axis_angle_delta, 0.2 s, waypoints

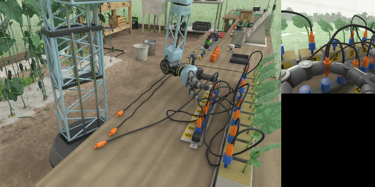R 760 197 92, 99 -12 -4, -12 -99 0, 5, tips 0 -17 158, 30 96 176, 0 11 161, -30 96 175. Base. Camera 1195 -618 495, -66 60 -45, 67 74 1

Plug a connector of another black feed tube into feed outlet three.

position: 0.1 0.1 -0.6; gripper: 0.0; thumb: 0.0 1.9 -1.3; index: 0.0 -0.2 0.1; middle: 0.0 -3.1 -2.4; ring: 0.0 0.0 0.0
base: 0.0 0.0 0.0
